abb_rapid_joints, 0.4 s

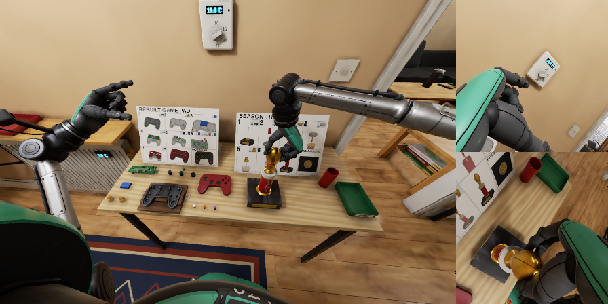R joints 95 24 -94 89 85 -100 145, 480 -48 268, -8 37 -93, 15 -91 -38, 40, tips 15 18 124, 24 73 125, 6 72 125, -10 42 56, -22 42 51. L joints 2 13 47 117 104 -65 18, 412 366 451, 42 -91 8, -83 -42 -37, 72, tips 15 12 123, 15 -105 124, 6 -43 75, -10 -40 66, -22 -39 60. Torso joints 343. Base. Camera 98 19 628, 70 17 -70, 23 -97 -1
T_ROB_R: MoveAbsJ [95.3,23.9,-94.2,89.3,85.1,-99.7,144.7], vmax, fine, tool0;
T_ROB_R: g_MoveTo 39.6;
T_ROB_R: Set_thumb [14.8,17.8,124.3];
T_ROB_R: Set_index [23.7,72.5,125.4];
T_ROB_R: Set_middle [5.9,72.3,125.0];
T_ROB_R: Set_ring [-10.2,42.1,55.9];
T_ROB_R: Set_little [-21.9,41.7,50.5];
T_ROB_L: MoveAbsJ [2.4,13.4,47.0,116.7,104.4,-64.8,17.5], vmax, fine, tool0;
T_ROB_L: g_MoveTo 71.6;
T_ROB_L: Set_thumb [15.1,12.3,123.0];
T_ROB_L: Set_index [15.0,-105.4,123.7];
T_ROB_L: Set_middle [6.1,-43.2,74.5];
T_ROB_L: Set_ring [-10.2,-40.1,66.1];
T_ROB_L: Set_little [-21.7,-39.2,60.0];
Set_torso [343.3];
Set_base [0.0,0.0,0.0];

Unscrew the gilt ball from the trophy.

T_ROB_R: MoveAbsJ [95.2,24.6,-94.2,90.0,83.8,-98.4,138.0], vmax, fine, tool0;
T_ROB_R: g_MoveTo 24.6;
T_ROB_R: Set_thumb [19.6,60.0,109.0];
T_ROB_R: Set_index [21.0,50.3,119.4];
T_ROB_R: Set_middle [5.6,52.1,117.7];
T_ROB_R: Set_ring [-10.5,42.4,55.9];
T_ROB_R: Set_little [-21.2,40.9,50.9];
T_ROB_L: MoveAbsJ [2.5,13.5,47.0,116.5,104.3,-64.8,17.5], vmax, fine, tool0;
T_ROB_L: g_MoveTo 71.7;
T_ROB_L: Set_thumb [15.0,12.0,123.1];
T_ROB_L: Set_index [14.9,-105.7,124.2];
T_ROB_L: Set_middle [6.4,-43.9,75.1];
T_ROB_L: Set_ring [-10.3,-40.1,65.9];
T_ROB_L: Set_little [-21.5,-39.2,60.0];
Set_base [0.0,0.1,0.0];
